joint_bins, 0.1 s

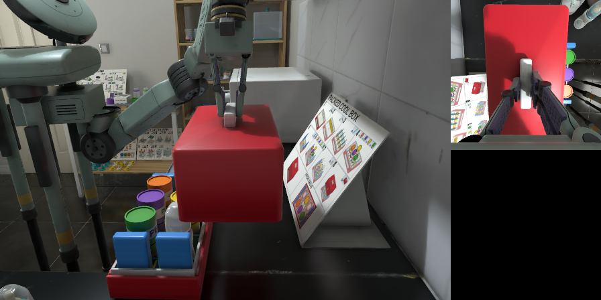R joints 13 121 63 53 71 115 18, 586 -426 319, -4 -24 -97, -99 17 0, 20. Torso joints 609. Base. Camera 514 -997 451, 10 93 -35, 99 -12 -3

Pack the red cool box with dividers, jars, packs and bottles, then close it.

123 128 123 145 121 126 113 20 128 128 128 128
